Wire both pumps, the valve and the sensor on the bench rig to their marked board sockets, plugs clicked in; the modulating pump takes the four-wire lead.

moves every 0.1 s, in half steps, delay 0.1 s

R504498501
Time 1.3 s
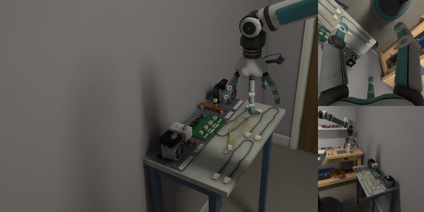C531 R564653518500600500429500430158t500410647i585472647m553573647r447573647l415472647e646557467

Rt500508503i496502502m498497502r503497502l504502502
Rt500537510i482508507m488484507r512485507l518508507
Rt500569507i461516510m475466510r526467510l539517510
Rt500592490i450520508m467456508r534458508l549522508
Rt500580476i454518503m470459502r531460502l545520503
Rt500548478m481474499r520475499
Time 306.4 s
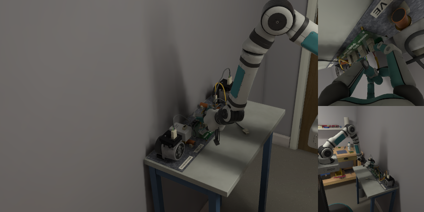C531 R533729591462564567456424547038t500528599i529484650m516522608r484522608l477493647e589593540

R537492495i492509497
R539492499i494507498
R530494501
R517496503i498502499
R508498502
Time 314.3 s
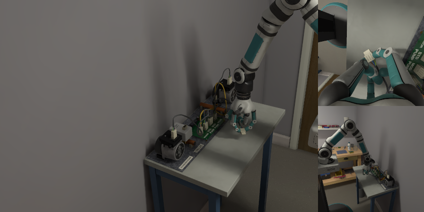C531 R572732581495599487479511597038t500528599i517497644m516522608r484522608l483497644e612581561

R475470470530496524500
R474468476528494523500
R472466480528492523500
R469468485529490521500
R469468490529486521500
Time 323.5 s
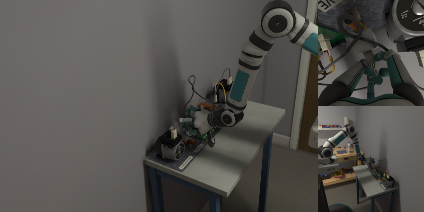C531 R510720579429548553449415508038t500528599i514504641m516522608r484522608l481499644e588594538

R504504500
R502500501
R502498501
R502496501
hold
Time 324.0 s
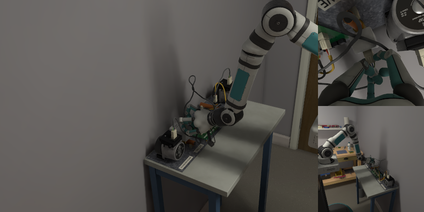C531 R510719579430548552448415508038t500528599i514502642m516522608r484522608l481497644e589593538

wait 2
Ri506497500l494498499
hold
Ri506496500l494497499
Ri506496500l493497501
Ri508494503l498498502
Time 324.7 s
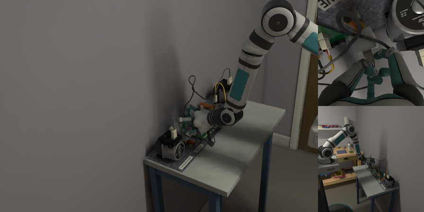C531 R510719579430548552448415508038t500528600i519500641m516522608r484522608l477495643e589593538

Ri505494504l502499502
Ri501496503
Ri499497502l503500502
Ri499498502
hold
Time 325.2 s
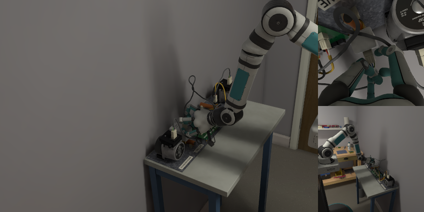C531 R510719579430548552448415509038t500528599i523495644m516522608r484522608l476493645e589593538

Ri501498502
hold
R507496499
R522486489
R541474480
R557462479498504495500
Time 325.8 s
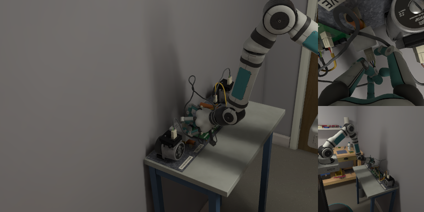C531 R513717577430548552448415508038t500528600i523494646m516522608r484522608l477493647e590591537

R564454483497508489500
R568460490492512482500
R569470495484518475500
R567476499478520474500
R565482498474520476500
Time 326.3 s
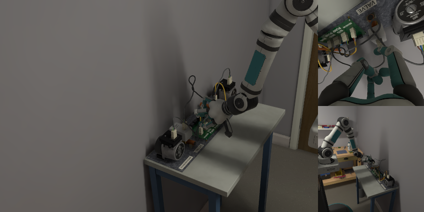C531 R531708574444563554437425522038t500528599i523493646m516522608r484522608l477493647e603576533

R564486499471518482500
R564486501468518487500
R564486501465518492500
R562490500466516495500
R550492501476512498500
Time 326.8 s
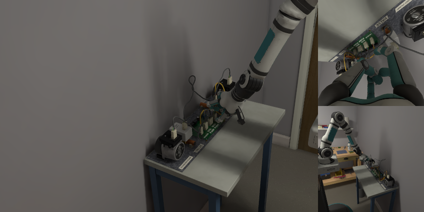C531 R549705573461583540434445551038t500528600i523493647m516522608r484522608l477493647e620565533

R538494501488508500500
R524496502496504500500
R511498501
hold
hold
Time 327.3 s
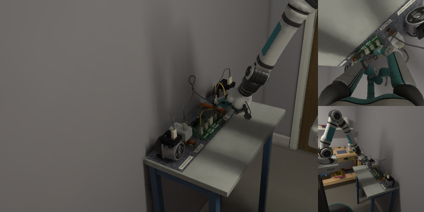C531 R555704573464586535437450559038t500528599i523493647m516522608r484522608l477493647e627562533

hold
Rt500500501l499499500
Rt500491517i509497503m502503511r498503511l491497503
Rt500464541i528490506m512516531r488516531l471490506
Rt500418550i541486504m527538538r473538538l454485504
Rt500396531i550483498m533546527r467546527l454485499
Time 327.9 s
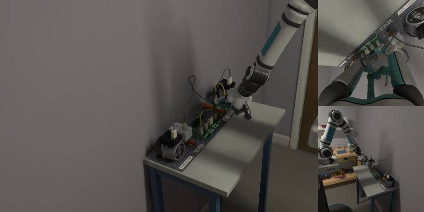C531 R555704573464586535437450559037t500519617i532490650m518525620r482525620l468490650e627562533

Ri535489496m524534510r476534511l465489495
Rt500457495i526492494m512516500l477492494
Rt500483495m506508499r494508499
Ri507498498r497504499
hold
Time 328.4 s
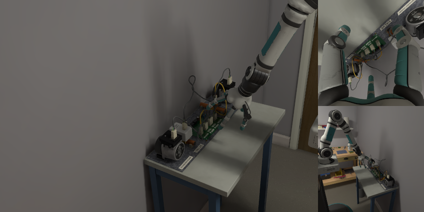C531 R555704573464586535437450559156t500414648i583473647m551570647r449570647l417473647e627562533

hold
Rt500499500l499500500
hold
hold
hold
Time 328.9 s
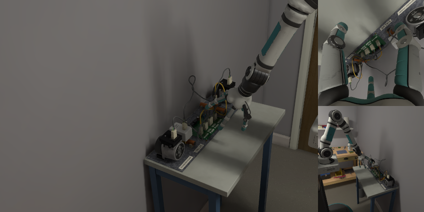C531 R555704573464586535437450559158t500410647i586472647m553573647r447572647l414472647e627562533

hold
hold
hold
hold
hold
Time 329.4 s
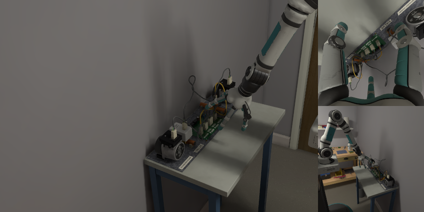C531 R555704573464586535437450559158t500410647i586472647m553573647r447572647l414472647e627562533

done
